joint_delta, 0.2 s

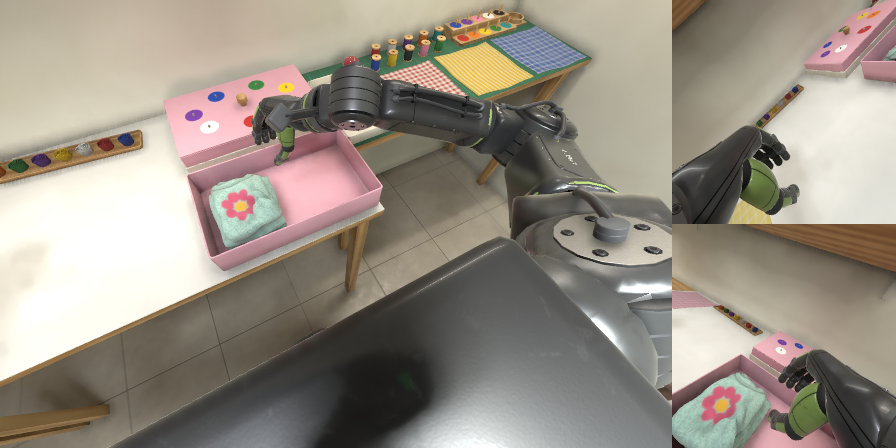R joints 57 50 -57 127 43 -64 64, 475 -92 193, 15 36 -92, 95 19 23, 40, tips 15 20 124, 21 74 126, 4 74 125, -13 75 122, -27 76 109. L joints 67 89 -70 100 93 -45 -5, 472 453 169, 8 -3 -100, -96 26 -9, 35, tips 15 -21 124, 21 -72 126, 4 -72 126, -13 -72 122, -28 -74 110. Torso joints 397. Base. Head -27 60. Camera 81 -29 568, 44 -23 -87, -46 -89 0

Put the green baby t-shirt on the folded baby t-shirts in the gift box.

R520479483504561448458499t500501500m500499500r500499500l500500500 L500500500500500500500499t500500500m500500500l500500500 B500500500
